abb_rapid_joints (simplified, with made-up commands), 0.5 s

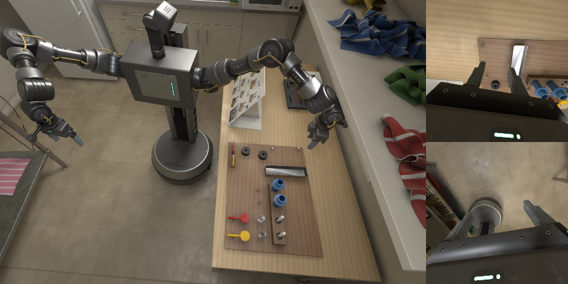R joints 137 33 -129 103 -72 35 152, 511 -302 153, 0 0 -100, 0 -100 0, 110. L joints -14 138 -44 74 -37 60 -3, 300 771 176, -1 0 -100, 100 -7 -1, 50. Torso joints 611. Base. Camera 892 424 949, -54 -9 -84, -20 98 2
T_ROB_R: MoveAbsJ [137.0,32.8,-128.8,102.9,-72.1,35.0,152.2], v10, fine, tool0;
T_ROB_R: g_MoveTo 110.0;
T_ROB_L: MoveAbsJ [-14.4,138.0,-44.0,73.8,-36.7,60.0,-2.9], v10, fine, tool0;
T_ROB_L: g_MoveTo 50.1;
Set_torso [611.4];
Set_base [0.0,0.0,0.0];

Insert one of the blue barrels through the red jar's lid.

T_ROB_R: MoveAbsJ [137.0,32.9,-128.8,102.8,-72.1,35.0,152.1], v10, fine, tool0;
T_ROB_L: MoveAbsJ [-24.7,141.9,-26.2,72.4,-40.5,60.3,13.6], v300, fine, tool0;
